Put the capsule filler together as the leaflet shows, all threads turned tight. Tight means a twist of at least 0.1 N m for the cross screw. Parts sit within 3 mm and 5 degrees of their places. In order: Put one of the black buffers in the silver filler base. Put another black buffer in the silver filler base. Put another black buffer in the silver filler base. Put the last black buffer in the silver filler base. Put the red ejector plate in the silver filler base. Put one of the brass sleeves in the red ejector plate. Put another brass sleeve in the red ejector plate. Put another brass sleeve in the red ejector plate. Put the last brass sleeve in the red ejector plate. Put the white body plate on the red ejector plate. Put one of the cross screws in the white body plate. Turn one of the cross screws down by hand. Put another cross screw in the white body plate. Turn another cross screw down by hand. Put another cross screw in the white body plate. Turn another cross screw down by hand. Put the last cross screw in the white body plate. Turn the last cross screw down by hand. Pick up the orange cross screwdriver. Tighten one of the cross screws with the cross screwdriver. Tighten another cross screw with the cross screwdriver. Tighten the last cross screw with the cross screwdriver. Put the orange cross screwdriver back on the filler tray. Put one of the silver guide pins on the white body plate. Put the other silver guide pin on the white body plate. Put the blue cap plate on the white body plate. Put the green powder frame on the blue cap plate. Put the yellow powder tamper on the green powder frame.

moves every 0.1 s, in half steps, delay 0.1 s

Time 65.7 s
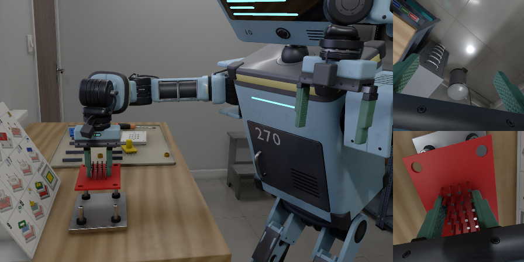C515 R441591475500600499402500481039e454548551 L561541405501600501560500420110e637490392

R568476466
R575496461
R569498463e504494465
R552500473
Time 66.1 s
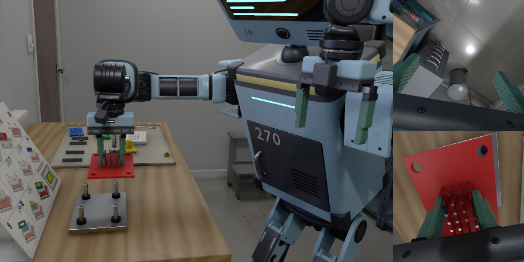C515 R452583469500600500402500481039e455545545 L561541405501600501560500420110e637490392

R534498482
R516500492
hold
R500500500
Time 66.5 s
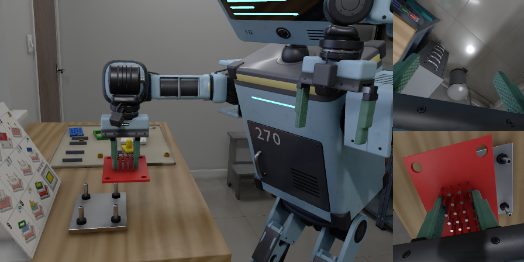C515 R460583465500600500402500481039e455544540 L561541405501600501560500420110e637490392

R500500500
R498502501
R487516506
R471534510
R457542517
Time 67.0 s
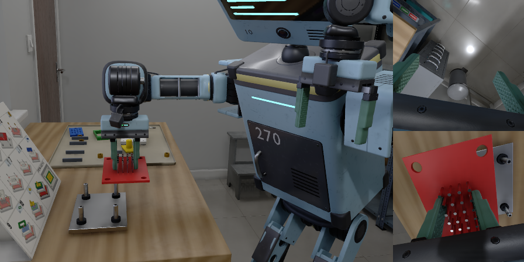C515 R459584465500600500402500481039e455545541 L562541405501600501560500420110e637490392

R449542520
R447542521
R449542520
R456542515
